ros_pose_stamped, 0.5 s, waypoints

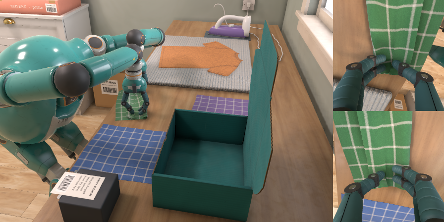R 431 56 778, 0 1 -100, 86 51 0, 15, tips 0 -16 146, 12 15 147, -12 15 147. L 341 217 777, -3 0 -100, -86 -51 3, 12, tips 0 16 145, 12 -13 146, -12 -13 146. Base. Camera 953 -783 1382, -36 77 -53, 91 42 0
right_pose: {position: {x: 0.4309, y: 0.0563, z: 0.7782}, orientation: {x: -0.495, y: -0.869, z: -0.002, w: 0.002}}
right_gripper: {position: 0.0145}
right_thumb: {thumb_x: 0.0000, thumb_y: -0.0163, thumb_z: 0.1457}
right_index: {index_x: 0.0115, index_y: 0.0154, index_z: 0.1467}
right_middle: {middle_x: -0.0115, middle_y: 0.0153, middle_z: 0.1466}
left_pose: {position: {x: 0.3408, y: 0.2173, z: 0.7770}, orientation: {x: 0.868, y: -0.496, z: -0.013, w: 0.010}}
left_gripper: {position: 0.0123}
left_thumb: {thumb_x: 0.0000, thumb_y: 0.0163, thumb_z: 0.1450}
left_index: {index_x: 0.0115, index_y: -0.0130, index_z: 0.1458}
left_middle: {middle_x: -0.0115, middle_y: -0.0132, middle_z: 0.1459}
base: {forward: 0.0000, left: 0.0000, turn_left: 0.000}

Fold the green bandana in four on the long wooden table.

right_pose: {position: {x: 0.4383, y: 0.0509, z: 0.7777}, orientation: {x: -0.555, y: -0.832, z: -0.002, w: 0.002}}
right_gripper: {position: 0.0156}
right_thumb: {thumb_x: 0.0000, thumb_y: -0.0166, thumb_z: 0.1458}
right_index: {index_x: 0.0115, index_y: 0.0153, index_z: 0.1461}
right_middle: {middle_x: -0.0115, middle_y: 0.0159, middle_z: 0.1468}
left_pose: {position: {x: 0.3718, y: 0.2246, z: 0.7754}, orientation: {x: 0.830, y: -0.558, z: -0.005, w: 0.003}}
left_gripper: {position: 0.0187}
left_thumb: {thumb_x: 0.0000, thumb_y: 0.0171, thumb_z: 0.1448}
left_index: {index_x: 0.0115, index_y: -0.0191, index_z: 0.1489}
left_middle: {middle_x: -0.0115, middle_y: -0.0181, middle_z: 0.1480}
base: {forward: 0.0001, left: 0.0000, turn_left: 0.000}
